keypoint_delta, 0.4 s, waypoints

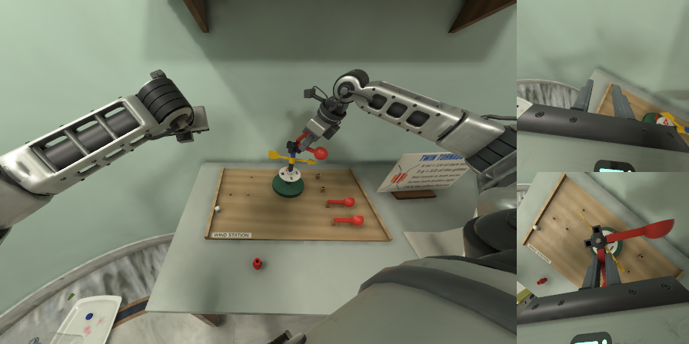R 150 318 466, -29 93 23, 64 1 77, 11. L -193 245 434, -21 65 73, 96 0 27, 35. Base. Head -26 43. Camera 546, 0 68 73, 100 0 0

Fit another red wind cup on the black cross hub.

R511500519500500486476500475 L500500500 B500500500
